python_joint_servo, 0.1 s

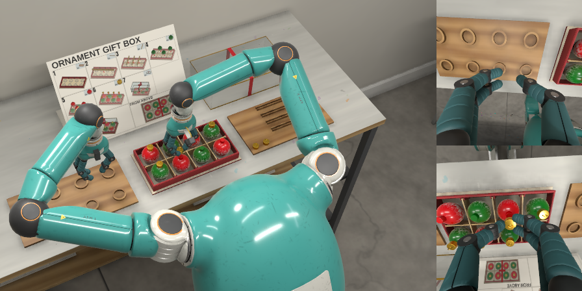R joints 142 41 -90 104 114 -78 -1, 416 37 110, 0 2 -100, 0 100 2, 11, tips 0 -15 145, 12 13 146, -12 13 146. L joints 118 95 -70 120 -72 97 -37, 430 300 132, 1 4 -100, 0 -100 -4, 23, tips 0 21 145, 12 -19 146, -12 -19 147. Torso joints 360. Base. Camera -585 524 1543, 53 -33 -79, -47 -88 5
right.servo_j([2.477, 0.723, -1.572, 1.815, 1.994, -1.358, -0.022])
right.gripper.move(0.011)
right.move_thumb(0.000, -0.015, 0.145)
right.move_index(0.012, 0.013, 0.146)
right.move_middle(-0.012, 0.013, 0.146)
left.servo_j([2.059, 1.656, -1.224, 2.090, -1.252, 1.690, -0.637])
left.gripper.move(0.023)
left.move_thumb(0.000, 0.021, 0.145)
left.move_index(0.012, -0.019, 0.146)
left.move_middle(-0.012, -0.019, 0.147)
torso.move(0.360)
base.move(0.000, 0.000, 0.000)

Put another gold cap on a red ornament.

right.servo_j([2.462, 0.720, -1.580, 1.838, 1.971, -1.337, -0.001])
right.gripper.move(0.000)
right.move_thumb(0.000, -0.006, 0.142)
right.move_index(0.012, 0.007, 0.144)
right.move_middle(-0.012, 0.006, 0.144)
